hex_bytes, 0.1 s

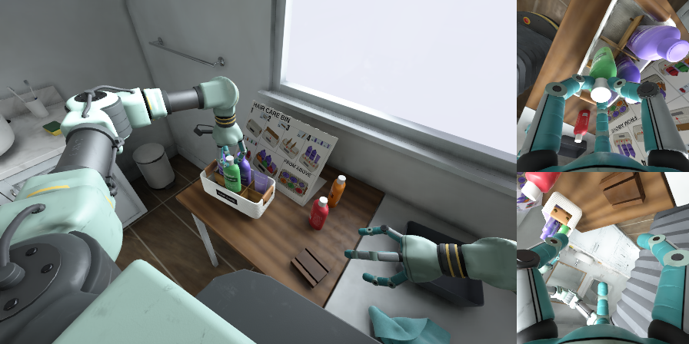R 250 510 215, -71 62 34, -39 5 -92, 105, tips 0 -60 147, 52 30 147, -52 30 146. L -98 499 538, -1 100 -1, -47 1 88, 20, tips 0 16 146, 17 -11 146, -15 -10 145. Base. Head 30 46. Camera 725, 0 72 69, 100 0 0

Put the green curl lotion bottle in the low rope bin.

8008008008008008004358008008008008008008008008007FB7FF8C0800800800F7B800800800800800800800800800800800800800800
